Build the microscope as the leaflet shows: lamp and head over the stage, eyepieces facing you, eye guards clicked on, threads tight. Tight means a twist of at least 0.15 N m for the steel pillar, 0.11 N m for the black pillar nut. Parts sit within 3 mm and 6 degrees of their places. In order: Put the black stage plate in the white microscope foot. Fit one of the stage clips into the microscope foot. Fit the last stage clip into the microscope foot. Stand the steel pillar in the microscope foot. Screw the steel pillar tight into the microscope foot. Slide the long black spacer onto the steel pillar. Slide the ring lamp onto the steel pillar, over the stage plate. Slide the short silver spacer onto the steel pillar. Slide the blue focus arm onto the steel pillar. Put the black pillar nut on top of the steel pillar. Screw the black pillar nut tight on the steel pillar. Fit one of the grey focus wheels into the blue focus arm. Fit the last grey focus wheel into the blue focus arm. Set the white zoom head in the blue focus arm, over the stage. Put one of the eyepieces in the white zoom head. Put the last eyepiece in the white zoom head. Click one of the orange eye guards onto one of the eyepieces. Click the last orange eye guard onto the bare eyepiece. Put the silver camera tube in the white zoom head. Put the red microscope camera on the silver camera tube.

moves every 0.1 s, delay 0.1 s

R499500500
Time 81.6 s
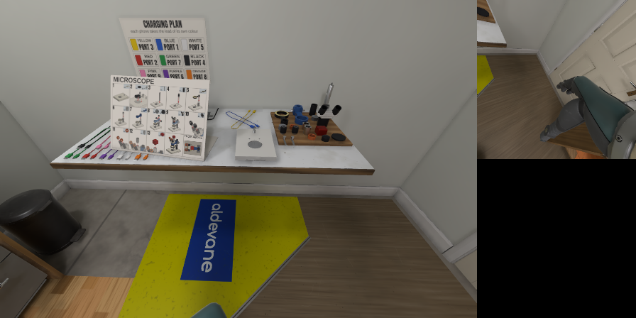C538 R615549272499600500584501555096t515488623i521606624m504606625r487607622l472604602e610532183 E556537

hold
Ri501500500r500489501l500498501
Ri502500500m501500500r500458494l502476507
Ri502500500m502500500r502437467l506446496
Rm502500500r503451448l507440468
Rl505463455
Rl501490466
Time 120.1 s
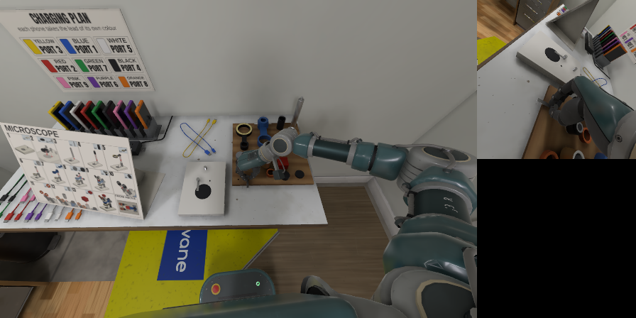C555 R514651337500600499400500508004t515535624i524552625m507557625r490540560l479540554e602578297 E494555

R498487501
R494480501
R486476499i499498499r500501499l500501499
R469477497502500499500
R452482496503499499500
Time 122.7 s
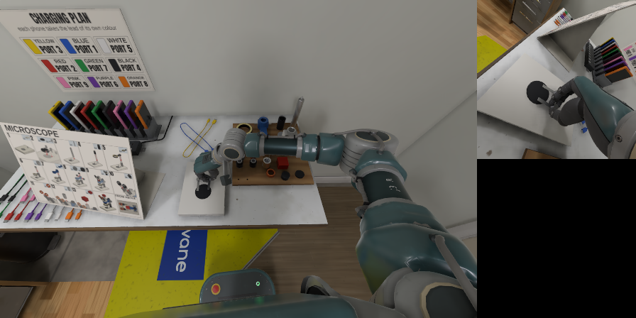C555 R478647333502600506400502505004t515535624i524552625m506556625r490543556l478542551e577582312 E494555

R499509501500499500500
R499507501
hold
Rt499507498
Rt499509497m500494497
Rt499510497i499497499
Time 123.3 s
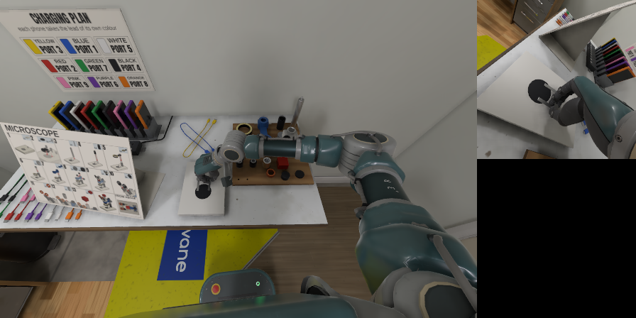C555 R478650334502600506400501504004t515535624i524552625m506556625r490543556l478542551e576583312 E494555

Rt499507498i499498500m500495498
R499504501t500502500i500499500m500498500
R499505501t500499500i500501500m500501500
Rt500499500i500502500m500502500
R500503501t500499500i500503500m500503500
R500497500t500498500i500504500m500503500
R500491500t500495500i501508500m500506500r500499501l500499501
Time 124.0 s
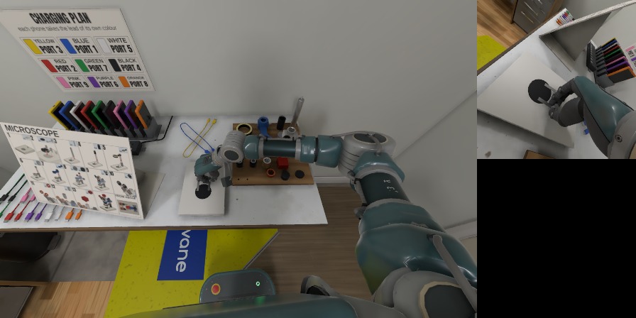C555 R478650333502600506400502504008t515533624i524554625m506559625r490543556l478542551e576584312 E494555

R499489500i500510500r500499504
R498492500t500498500l500499504
R499496500r500499507l500499503
Rt500501500l501499506
Rr500499505l500500503
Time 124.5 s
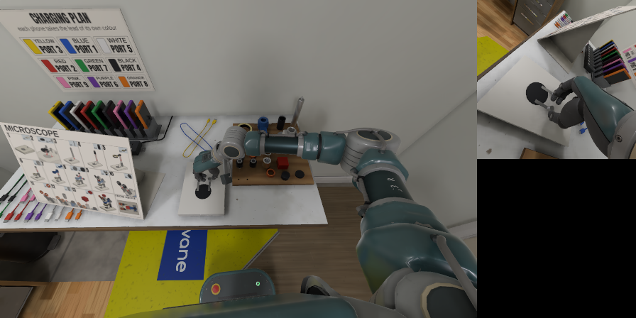C555 R478645333502600506400502504020t515529624i524564625m506564625r490541564l478540555e577581312 E494555

Rl500500503
R499501502t500497500i500503500m500503500l500500502
R503494505500502500500t500491500i500509500m500509500l501499502
R509486510500504500500t500489500i500510500m500510500e514487498
R521479519500508501500e523482495
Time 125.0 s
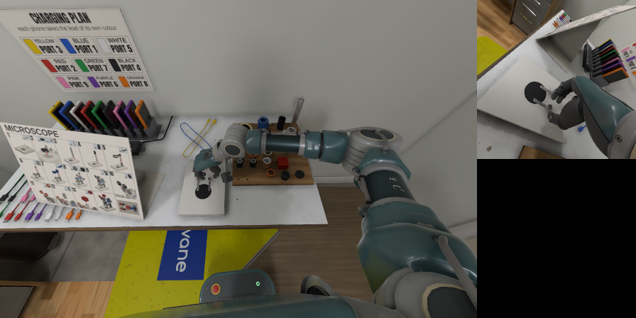C555 R480642335502600506400502507035t515522624i524572625m506572625r490540566l479539559e579579312 E494555

R532476528499513501500
R541475534499517501500m500501500
R544476538499518501500
R545478538499519501500
R545479539499519501500
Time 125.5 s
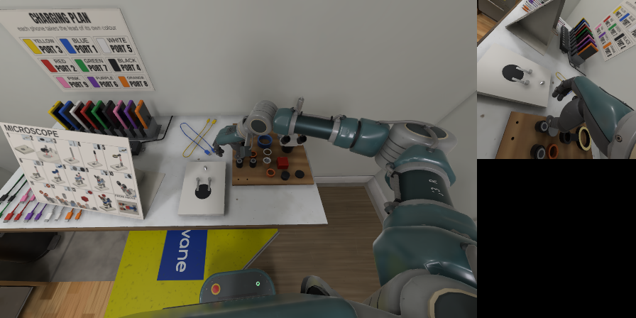C555 R502628353501600504407499537042t515518624i524575625m506575625r490540566l479539559e594571306 E494555

R546480540499519501500e522484486
R546482540499519500500
R546483540499519500500
R547483540500519500500
R547483540500520500500
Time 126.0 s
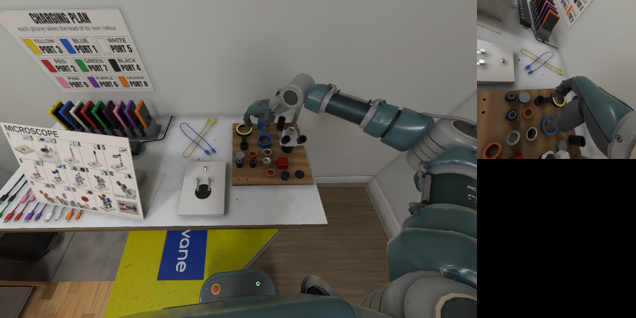C555 R525618372501600502423499564042t515518624i524575625m506575625r490540566l479539559e601565301 E494555

R547485540499520500500
R547486540499520500500e502489500
R547487541500520500500
R547488541500520500500
R546491539499520500500
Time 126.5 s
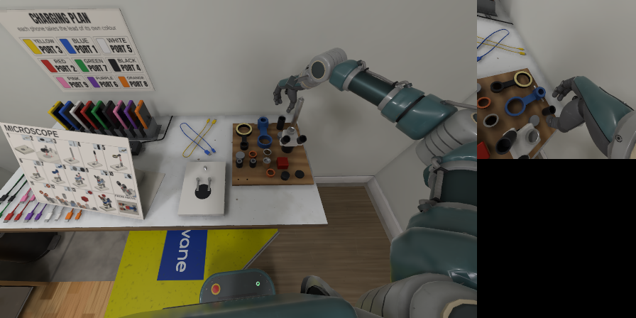C555 R551610393500600501453499588042t515518624i524575625m506575625r490540566l479539559e602561301 E494555

R541494535499519500500
R534498530500517499500
R523503521500512499500
R512507513500507499500
R504507506
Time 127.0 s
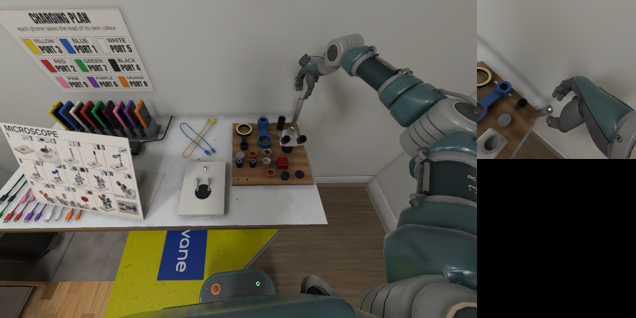C555 R571608408500600499481501598042t515518624i524575625m506575625r490540566l479539559e595560307 E494555

R500504502
hold
hold
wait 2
R499508500t500505500i500496500m500495500
R499516499
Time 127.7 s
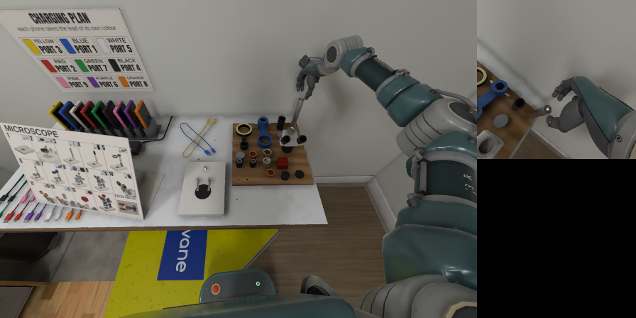C555 R571609409500600499481501598042t515518624i524575625m506575625r490540566l479539559e595560307 E494555

R499521499t500505500i500496500m500495500e502505498
R498521500t500504500i500496500m500495500
R498519500t500503500i500496500m500495500
R498516500t500503500i500496500m500495500
R499509501t500504500i500496500m500495500
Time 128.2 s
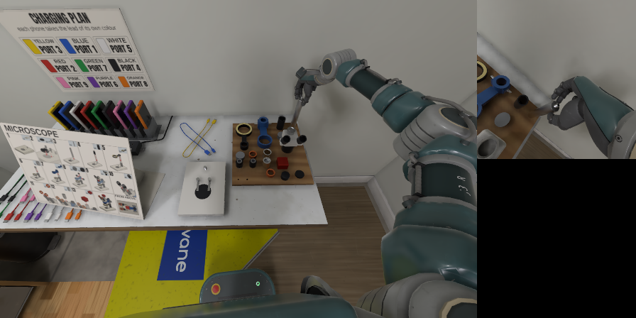C555 R571619408500600499481501598027t515525624i524568625m506566625r490540566l479539559e595564306 E494555

Ri500496500m500495500
Rt500504500i500496500m500494500
Rt500499500i500496500m500499499
Ri500496500m500500499
Ri500495500
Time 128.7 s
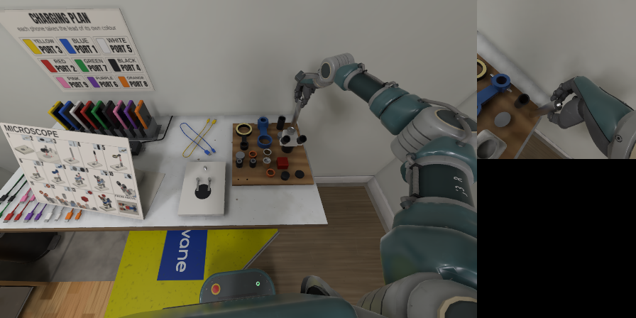C555 R571620408500600499481501598021t515526625i524562625m507561625r490540566l479539559e595564306 E494555

Rt501515496i499495498m499493497r500500499l500500499
Rt502527491i498491496m499488495r500500497l500500497
Rt502525492
R499501500t503525491i498488496m500488495r500500497l501500497
Rt503526491r500500497
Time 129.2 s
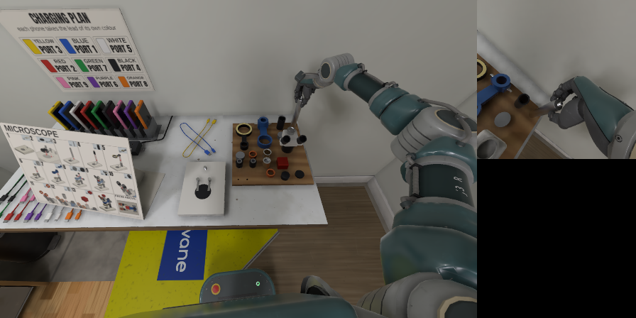C555 R571620408500600499481501598017t515529624i524561625m506560625r491540563l479539557e595564306 E494555

Ri497487495m499487494l501501498
Rt502527490i497487495r500500497l500500498
Rt503528490m499486494l500500498
Rt503528489i498486495r499500497l500500498
Rt503529489l500501498
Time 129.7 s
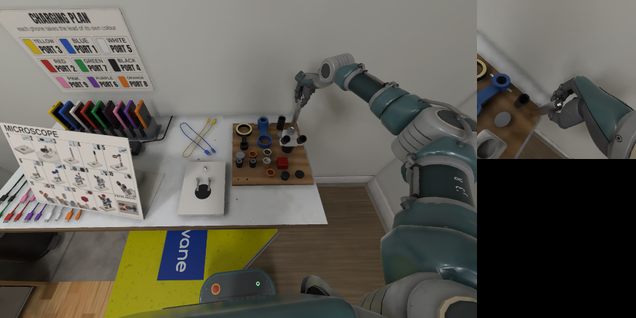C555 R571620408500600499481501598016t515529624i523561625m505560625r491540560l479539554e595564306 E494555

Rt503530488i498485494m500486493r500501498
Rm500485493l500501499
Rt503531487r500501499l500501499
Rt503532487i497485494m499484492r499501499
R499500500t503532486i497484494r499501499
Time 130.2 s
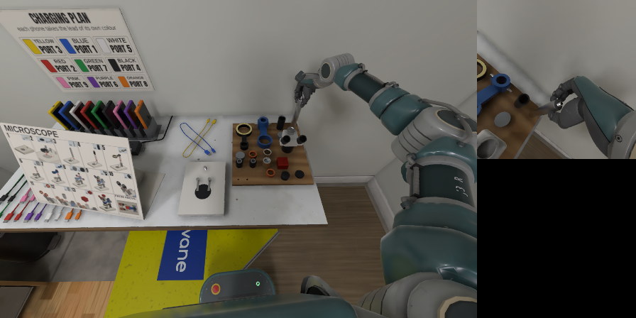C555 R571620408500600499481501598016t515529624i525561625m506560625r490541557l478541551e595564306 E494555

R499498500t504533486r500502499l500501500
R498492501i496483493m501484492
R498484501t504533486
R497476500
R493469497500499501500
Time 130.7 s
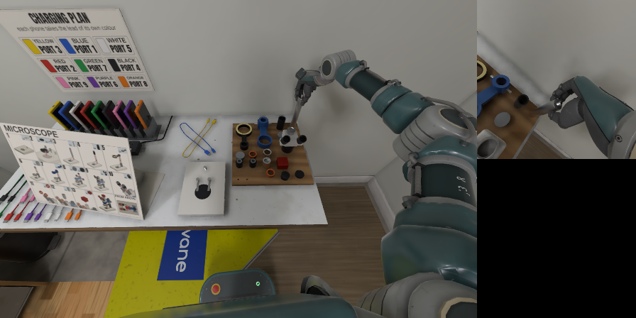C555 R571615408501600499482501598015t516530624i524562625m506559625r490543556l478542551e596562306 E494555

R481464490500491500500
R469463483500482500500e508487494
R457470475500475500500e508488494
R450478471500471500500
R446487468500468500500
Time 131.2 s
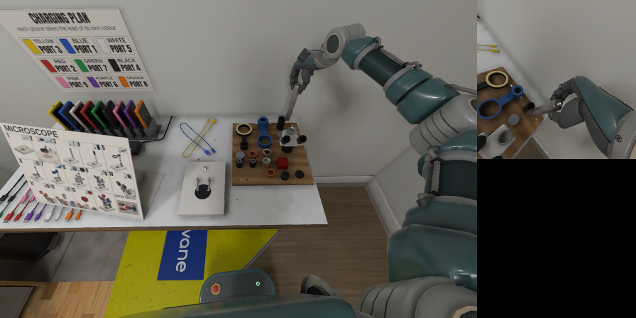C555 R556598399501600500454500589015t516530624i524562625m507559625r490543556l478542551e599556304 E494555

R445493468499468500500
R444498467499468500500
R442500467499467501500e489505508
R443504467499467501500e485504511
R444506468499467500500
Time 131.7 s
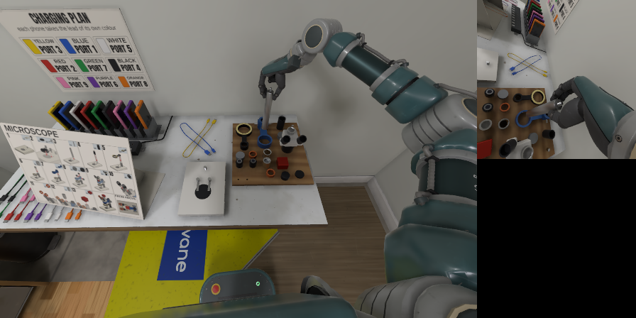C555 R530595383500600501415500552015t516530624i524562625m507559625r490543556l478542551e595558307 E494555

R444508467499467500500
R444509467500468500500
R445511468500468500500e470508515
R445513468499468500500e464507516
R446515468499468500500e460509515
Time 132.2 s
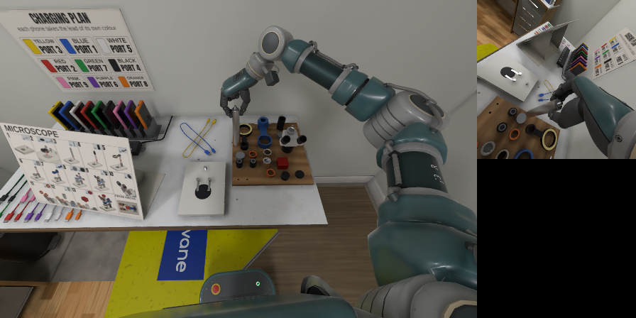C555 R498599363500600501401500487015t516530624i524562625m507559625r490543556l478542551e576562317 E494555

R448516469500468500500e458508513
R455518474500471500500e459508510
R463518479499476500500e464509506
R476516486499484500500e477506503
R486513493500491500500
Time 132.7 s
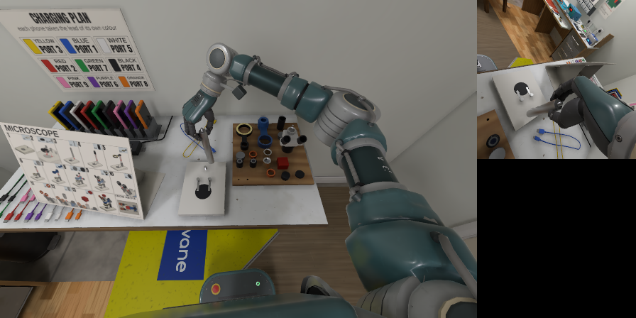C555 R474608349500600500421500439015t516530624i524562625m507559625r490543556l478542551e555567322 E494555

R494507498m499483491
R498503500500499500500
hold
R499501501
hold
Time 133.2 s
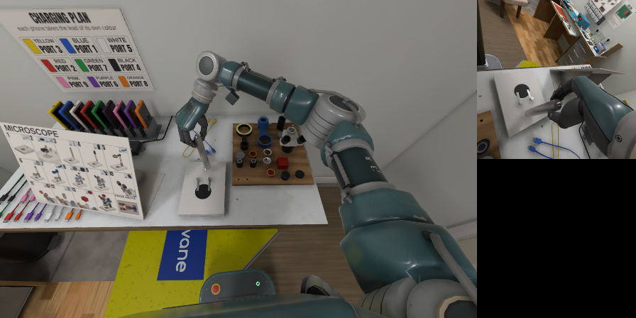C555 R472610348500600501424500435016t516529624i524562625m510559625r490543556l478542551e554568322 E494555

hold
R498501502502500503500
R498503502503500506500
R499506502503500506500m495482490
R499508501
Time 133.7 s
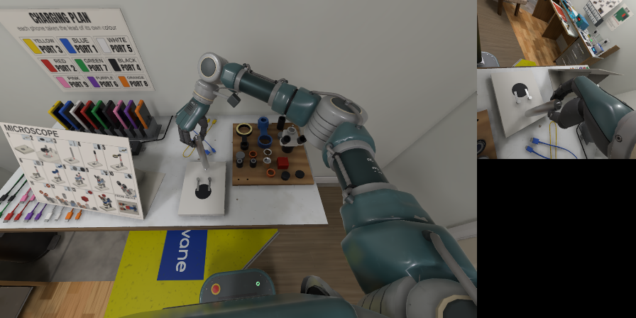C555 R472611348495600503424498435016t516529624i524562625m510559625r490543556l478542551e556569322 E494555

R499509501501500501500
R499510501
R499510501
hold
hold
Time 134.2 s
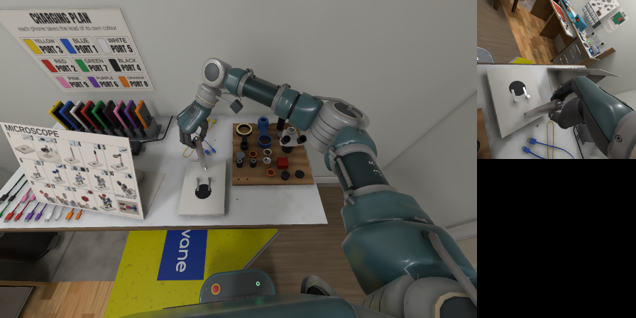C555 R471613349491599506424497435016t514530624i523562625m507559625r490543556l478542551e557571322 E494555

hold
R500505501
R500501501
R500501501
hold
R499502501
R498502501
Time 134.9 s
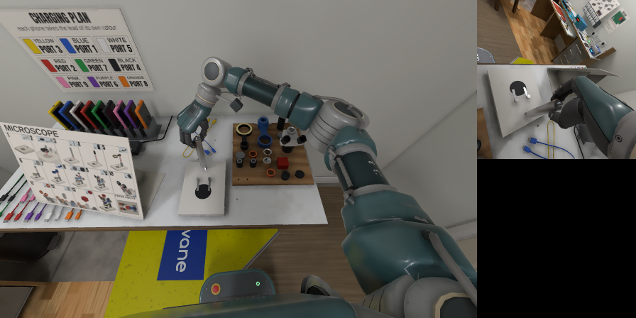C555 R471612348492600505424497435016t514530624i523562625m508559625r490543556l478542551e557571321 E494555

hold
R498502500
hold
R499502499t506533486m497482489
R500502499
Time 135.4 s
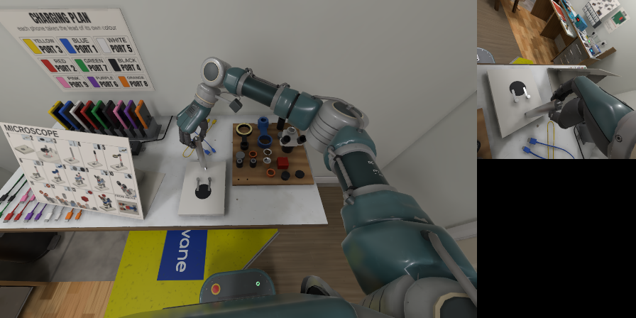C555 R471612348492600505424497435016t515530624i523562625m509559625r490543556l478542551e557571321 E494555

R501502501
R501502502
R501502503
R499502503
R497502503
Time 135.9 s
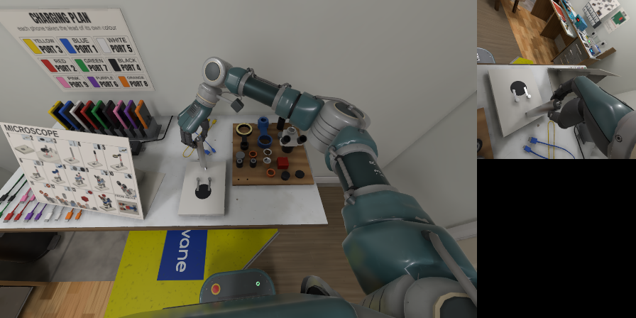C555 R472612349492600505424497435016t516529624i524562625m510559625r490543556l478542551e557571321 E494555

R496502502m495480489
R496502501
R497502499
R498502498
R500502498
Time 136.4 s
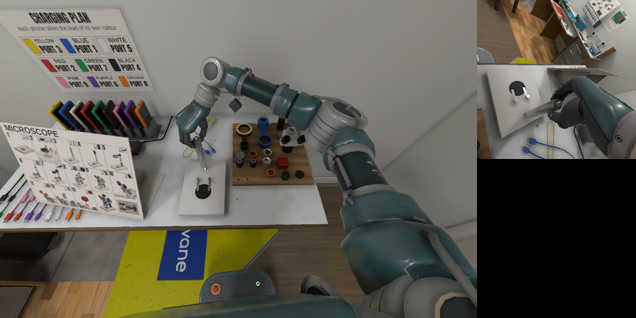C555 R471612348492600505424498435016t516529624i523562625m508558625r490543556l478542551e556571321 E494555

R501502499
R502502500
R501502502
R501502503
R499503504
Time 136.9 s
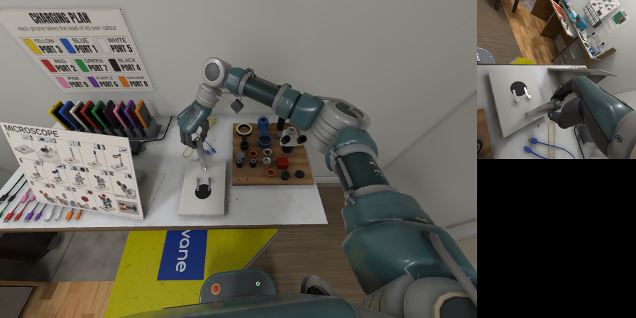C555 R472612348492600505424497435016t516529624i523562625m508558625r490543556l478542551e558571321 E494555

R498504502
R497506500
R497507500
hold
hold
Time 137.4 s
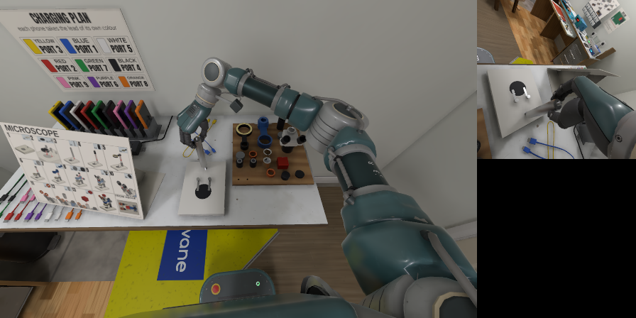C555 R471613348492600505424497435016t516529624i523562625m508558625r490543556l478542551e557572322 E494555

R500506501
hold
R500502501
R500498501t503533486i498483494m497481489
R499495501
R498492501
R498494501i497482492m500490494
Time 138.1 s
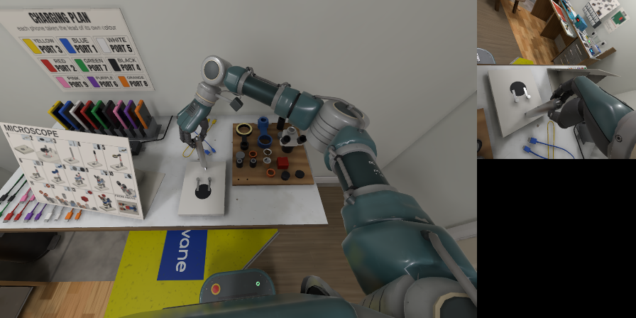C555 R471611348492600505424497435010t517531624i525564626m505550621r490543556l478542551e557571321 E494555

Ri496479491m501496498
hold
hold
R499501502497500499500t500530487
R499502503495500497500e495494502
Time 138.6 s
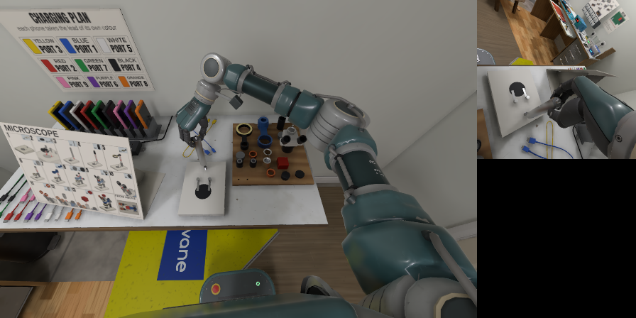C555 R471610348492600505424497435010t518532624i525565626m506551621r490543556l478542551e557570322 E494555

R498504503494500496500
R498505503495500496500
R499506502497500497500
R499507502
R499509501
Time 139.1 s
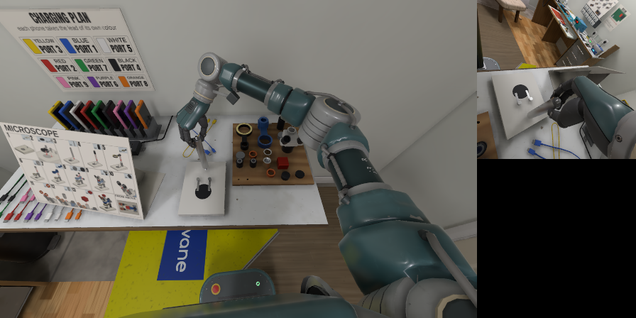C555 R472612349498600497424496435010t518532624i525565626m506551621r490543556l478542551e552569322 E494555

R499509501t498530487i496477491m500496499
R499509501
hold
hold
hold
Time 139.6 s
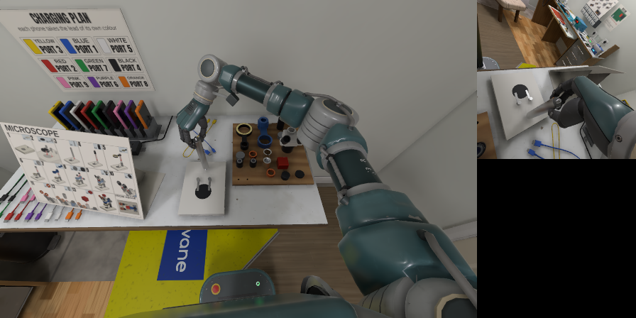C555 R471613349497600497424496435010t517532624i526564626m506551621r490543556l478542551e551570323 E494555

R500504501m500497499
R500500501
R500500501
R500501502t500532486i494474490m500493498
R499501502
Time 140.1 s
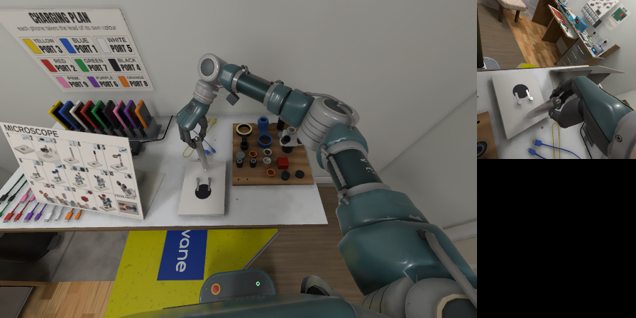C555 R471612349498600497424496435010t515533623i527564626m506552622r490543556l478542551e552570322 E494555

R498501501t503532486i490477491m500491497
R497501500t509528488i487478491m499488495
R498501500t512529487i489479493m499487493
R499501500
R500502500t511530486i491476491m500487493
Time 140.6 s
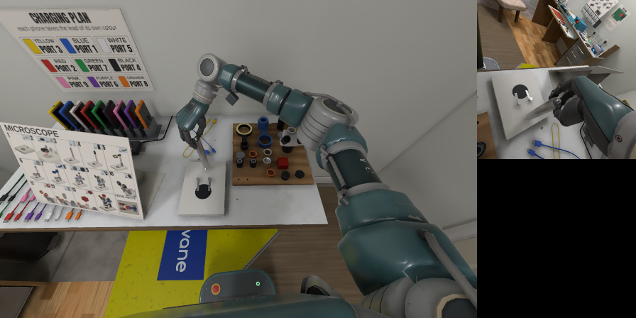C555 R471612349498600497424496435002t507540622i528564627m504549623r490543556l478542551e551570322 E494555

R500502500t511531485i492474490m500486492
R501502501
R501502502
R500502503t511532485i490476491m498486492
R498502503
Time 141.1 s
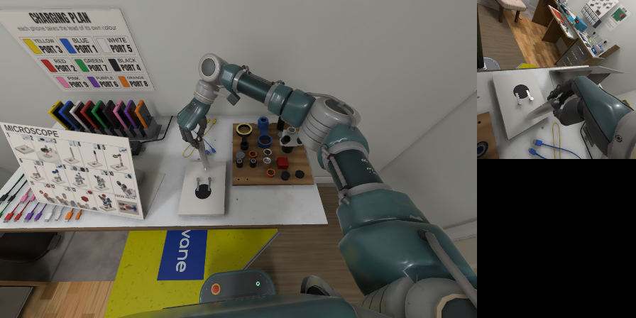C555 R472612349498600497424496435000t507540622i532558626m506549624r490543556l478542551e552570322 E494555

R497502503t512532484m498485491
R497502502t512532484m498484490
R497502501
R497502500
R497502499
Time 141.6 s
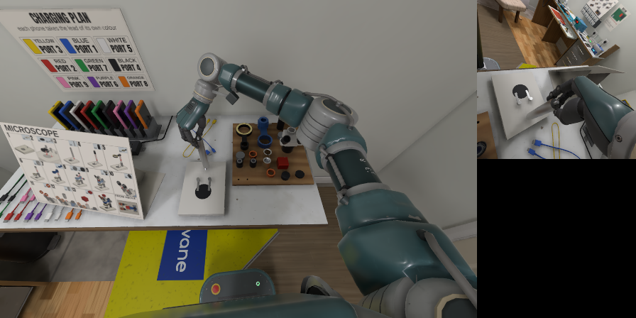C555 R471612349498600496424496435000t507541622i532558627m506550624r490543556l478542551e551570322 E494555

R499502498
R501502499t512532484
R502502501
R502502502
R501502503
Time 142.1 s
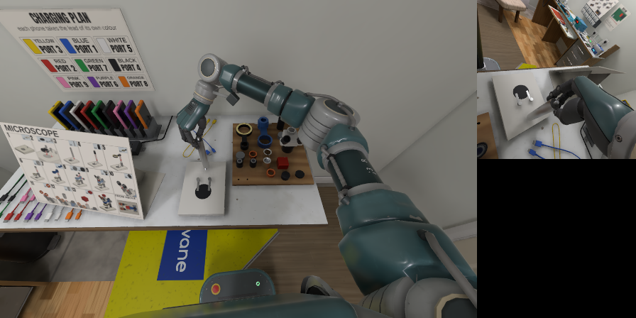C555 R472612349498600497424496435000t507541622i532558627m506550625r490543556l478542551e552570322 E494555

R500503503
R497505502
R496506501
R497506501
hold
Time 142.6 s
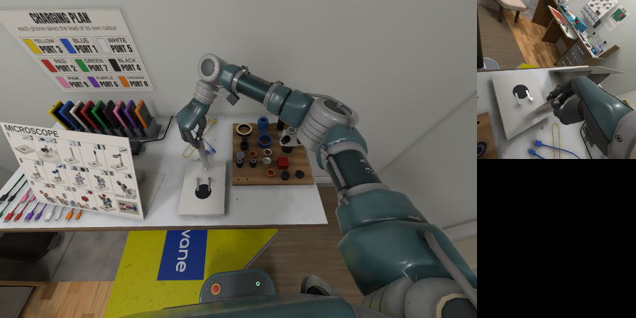C555 R471612349498600496424496435000t507541622i532558627m506550625r490543556l478542551e551570322 E494555

hold
R499502501
R499498501
R499495502
R499492502500500500500
Rm498483490
hold
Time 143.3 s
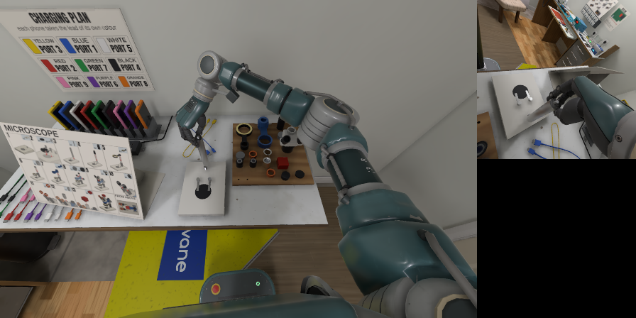C555 R471610349498600496424496435000t507541622i532558627m506550625r490543556l478542551e551569322 E494555

R499500501t512532484
hold
Ri487478491
R498502501498500500500
R496503501497500499500t512532484
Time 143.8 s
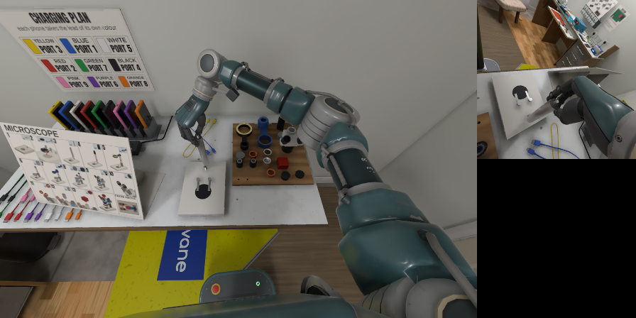C555 R471610349498600496424496435000t507541622i532557627m507550625r490543556l478542551e551569322 E494555

R496504501497500499500
R496503501497500499500
R496503501497500500500
R496503501497500500500
hold
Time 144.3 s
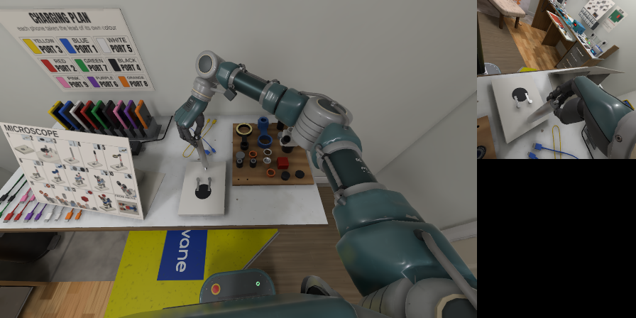C555 R470611349498600490424492435000t507541622i532557627m507550625r490543556l478542551e548570322 E494555

hold
hold
R500502501
R501503500e507498500
R501503500e507498500
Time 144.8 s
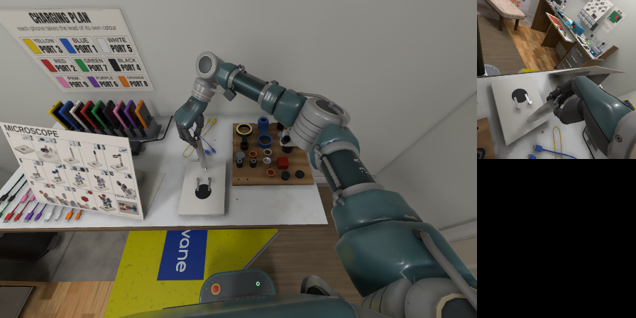C555 R470612349498599489424492436000t507541622i532557627m507550625r490543556l478542551e548570322 E494555

Re505498500
hold
hold
R498501501
R497501501
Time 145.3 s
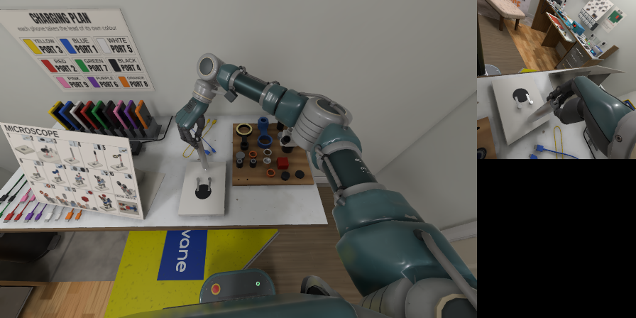C555 R470612349498599490424492436000t507541622i532557627m507550625r490543556l478542551e548570322 E494555

R497502500
hold
R499502501
R499502502
R499503501
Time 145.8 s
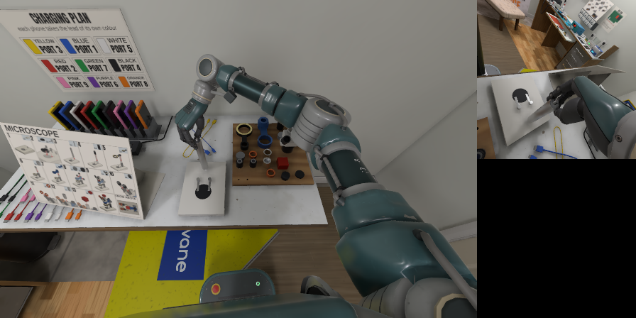C555 R470613348498599489424492436000t507541622i532557627m507550625r490543556l478542551e548570322 E494555

R499503501
R499502501
hold
hold
R499502501
R498504502
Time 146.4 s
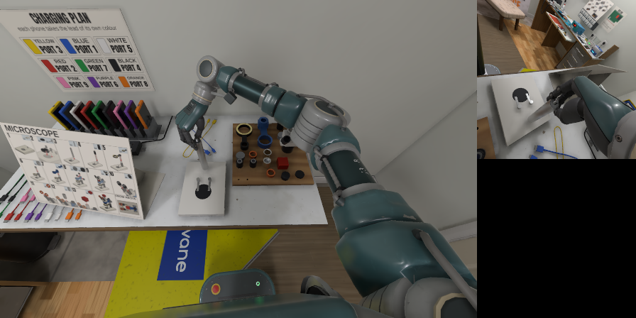C555 R470614348498599489424492436000t507541622i532557627m507550625r490543556l478542551e548571322 E494555

R498505502
R498504501
hold
hold
R499503501500503499500
R499503502500507499500
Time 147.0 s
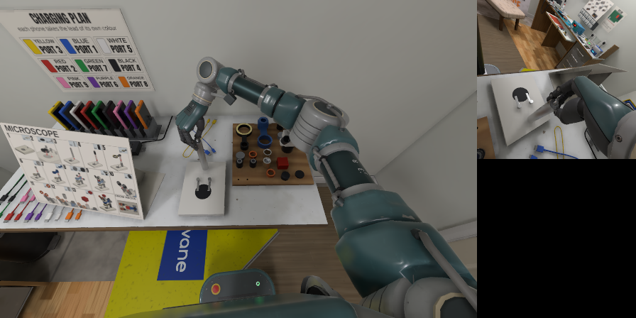C555 R470615349498599489424492436000t506541622i531556627m507550625r490543556l478542551e548571322 E494555

R500503502500515500500t513533484
R500503503500523500500
R501503504500533500500e542500494
R502503504501541500500m497482489
R503503503501544500500
